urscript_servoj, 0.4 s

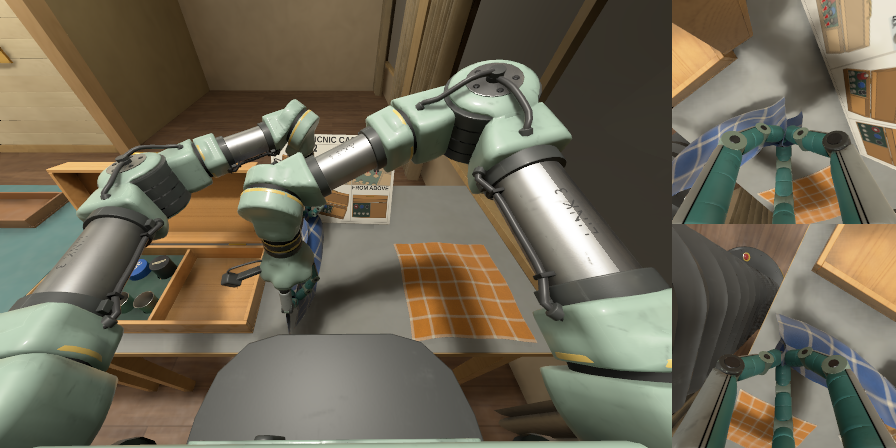R joints 108 -1 -104 112 -96 82 -94, 315 83 964, -9 0 -100, 99 -4 -9, 3, tips 0 -10 144, 8 5 143, -8 4 143. L joints 88 18 -82 78 -134 120 17, 565 77 965, 0 0 -100, 100 -4 0, 2, tips 0 9 144, 8 -4 144, -8 -5 144. Torso joints 355. Base. Head 0 46. Camera 107 2 1391, 69 -1 -72, -1 -100 0
servoj([1.8907, -0.0206, -1.8094, 1.9499, -1.6674, 1.4255, -1.6423]) # right
rq_move(250) # right
set_thumb([0.000, -0.010, 0.144]) # right
set_index([0.008, 0.005, 0.143]) # right
set_middle([-0.008, 0.004, 0.143]) # right
servoj([1.5407, 0.3093, -1.4330, 1.3658, -2.3406, 2.0868, 0.3022]) # left
rq_move(251) # left
set_thumb([0.000, 0.009, 0.144]) # left
set_index([0.008, -0.004, 0.144]) # left
set_middle([-0.008, -0.005, 0.144]) # left
set_torso([0.355])
set_base([0.000, 0.000, 0.0000])
set_head([-0.0068, 0.7991])

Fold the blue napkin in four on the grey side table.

servoj([1.8090, 0.1277, -1.9332, 2.1265, -1.8099, 1.3268, -1.5709]) # right
rq_move(255) # right
set_thumb([0.000, -0.006, 0.142]) # right
set_index([0.004, 0.002, 0.141]) # right
set_middle([-0.004, 0.002, 0.141]) # right
servoj([1.4466, 0.1525, -1.4454, 1.2569, -2.3895, 2.0000, 0.3900]) # left
rq_move(255) # left
set_thumb([0.000, 0.005, 0.142]) # left
set_index([0.003, -0.002, 0.141]) # left
set_middle([-0.002, -0.002, 0.141]) # left
